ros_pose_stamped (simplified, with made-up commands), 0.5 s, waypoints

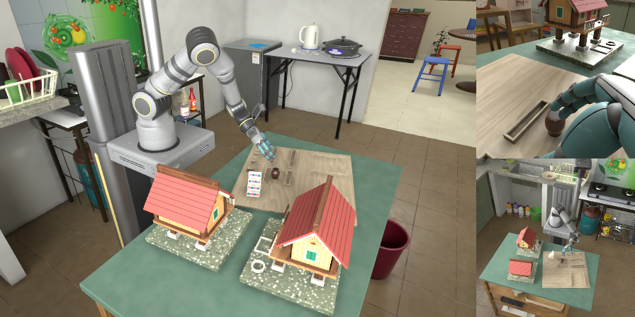R 405 221 84, 60 33 -73, 48 -88 0, 58, tips 12 4 105, 18 74 106, 3 75 105. Base. Camera 813 -649 641, -46 72 -52, 84 54 -1
pose: {position: {x: 0.4050, y: 0.2214, z: 0.0845}, orientation: {x: -0.902, y: -0.229, z: -0.356, w: 0.090}}
gripper: {position: 0.0584}
thumb: {thumb_x: 0.0121, thumb_y: 0.0036, thumb_z: 0.1049}
index: {index_x: 0.0181, index_y: 0.0744, index_z: 0.1056}
middle: {middle_x: 0.0034, middle_y: 0.0749, middle_z: 0.1053}
base: {forward: 0.0000, left: 0.0000, turn_left: 0.000}

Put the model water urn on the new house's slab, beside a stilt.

pose: {position: {x: 0.4158, y: 0.1742, z: 0.0782}, orientation: {x: -0.942, y: -0.140, z: -0.301, w: 0.043}}
gripper: {position: 0.0580}
thumb: {thumb_x: 0.0122, thumb_y: 0.0037, thumb_z: 0.1049}
index: {index_x: 0.0181, index_y: 0.0746, index_z: 0.1056}
middle: {middle_x: 0.0034, middle_y: 0.0750, middle_z: 0.1053}
base: {forward: -0.0001, left: -0.0001, turn_left: 0.000}
